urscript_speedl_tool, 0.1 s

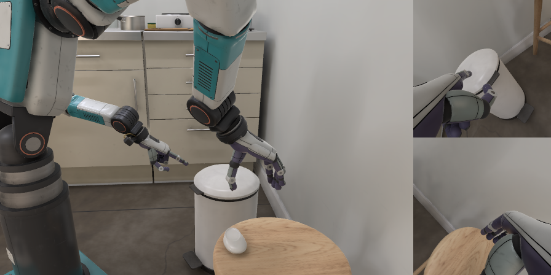R 106 343 617, -1 100 -1, 97 1 25, 78, tips 15 1 122, 21 94 122, 4 94 123, -12 94 120, -28 94 102. L -162 511 999, 0 100 1, -98 0 -20, 0, tips 48 -72 95, 27 -140 92, 5 -29 74, -8 -25 71, -18 -28 75. Camera 935, 0 36 93, 100 -1 0

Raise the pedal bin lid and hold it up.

speedl(in_tool([-0.046, -0.109, 0.142, -0.05, -0.06, 0.27]), a=5) # right
rq_move(41) # right
set_thumb([0.000, 0.000, 0.000]) # right
set_index([0.000, 0.000, 0.000]) # right
set_middle([0.000, 0.000, 0.000]) # right
set_ring([0.000, 0.000, 0.000]) # right
set_little([0.000, 0.000, 0.000]) # right
speedl(in_tool([0.024, 0.013, 0.235, 0.07, 0.04, 0.33]), a=5) # left
rq_move(255) # left
set_thumb([0.000, 0.000, 0.000]) # left
set_index([0.000, 0.000, 0.000]) # left
set_middle([0.000, 0.000, 0.000]) # left
set_ring([0.000, 0.000, 0.000]) # left
set_little([0.000, 0.000, -0.015]) # left
